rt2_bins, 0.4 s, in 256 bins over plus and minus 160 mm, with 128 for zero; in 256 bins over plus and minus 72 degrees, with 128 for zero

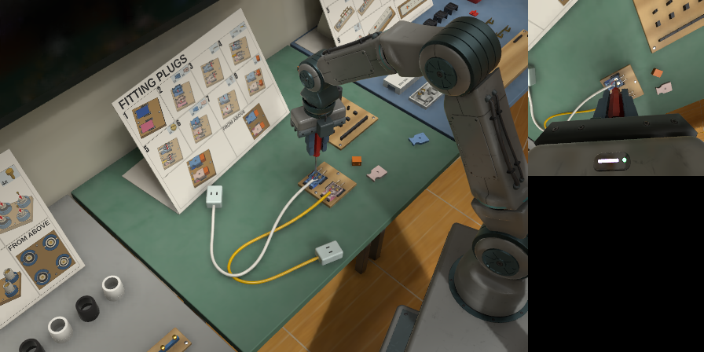R 502 -140 872, 0 -1 -100, -67 -75 1, 20. Base. Camera 147 788 1932, 30 -57 -76, -90 -44 -2

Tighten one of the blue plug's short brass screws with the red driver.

0 128 128 128 128 128 36 221 128 128 128
